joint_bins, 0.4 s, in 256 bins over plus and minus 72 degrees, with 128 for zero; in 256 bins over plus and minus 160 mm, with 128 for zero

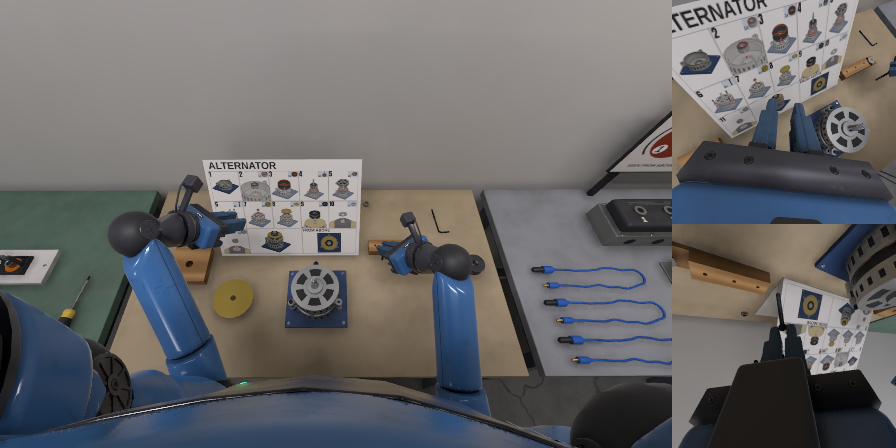R joints -5 -10 122 25 -78 143, 472 -91 156, 50 46 -74, -68 73 -1, 9. L joints 28 -3 136 39 -103 139, 457 264 266, 60 -38 -71, -53 -85 0, 20. Torso joints 786. Base. Camera 99 5 848, 53 4 -84, 8 -100 0

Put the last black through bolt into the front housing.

108 117 144 126 125 133 0 128 128 128 128 128 128 55 128 128 128 128
